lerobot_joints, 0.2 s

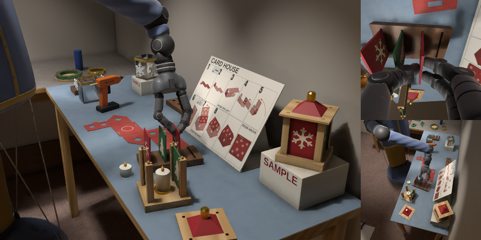R joints 116 -1 -123 93 -72 8 138, 811 70 121, 27 -27 -93, 75 66 3, 0, tips 0 -11 176, 15 11 178, -15 11 178. Torso joints 610. Base. Camera 1301 -1001 644, -37 84 -39, 92 40 -1
{"j1.pos": 115.5, "j2.pos": -1.2, "j3.pos": -123.4, "j4.pos": 92.7, "j5.pos": -71.7, "j6.pos": 8.1, "j7.pos": 138.5, "grip.pos": 0, "thumb_x.pos": 0.0, "thumb_y.pos": -10.8, "thumb_z.pos": 176.1, "index_x.pos": 15.2, "index_y.pos": 10.9, "index_z.pos": 177.6, "middle_x.pos": -15.2, "middle_y.pos": 10.5, "middle_z.pos": 177.9, "t1.pos": 610.0, "forward.pos": 0.0, "left.pos": 0.0, "turn_left.pos": 0.0}

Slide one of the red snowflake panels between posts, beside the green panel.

{"j1.pos": 116.9, "j2.pos": -0.3, "j3.pos": -122.5, "j4.pos": 93.4, "j5.pos": -72.2, "j6.pos": 8.8, "j7.pos": 137.1, "grip.pos": 0, "thumb_x.pos": 0.0, "thumb_y.pos": -0.6, "thumb_z.pos": 171.2, "index_x.pos": 15.2, "index_y.pos": 3.1, "index_z.pos": 174.8, "middle_x.pos": -15.2, "middle_y.pos": 0.8, "middle_z.pos": 174.1, "t1.pos": 610.2, "forward.pos": 0.0, "left.pos": 0.0, "turn_left.pos": 0.0}
